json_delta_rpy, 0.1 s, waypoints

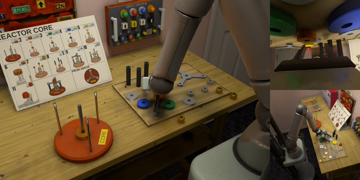R 490 75 899, 72 -40 -57, 48 87 0, 66. Base. Camera -211 582 1479, 70 -42 -58, -51 -86 1

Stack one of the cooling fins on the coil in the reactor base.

{"arm": {"position": {"x": 0.0, "y": -0.2, "z": -14.9}}, "base": {"forward": 0.1, "left": 0.1, "turn_left": 0.0}}
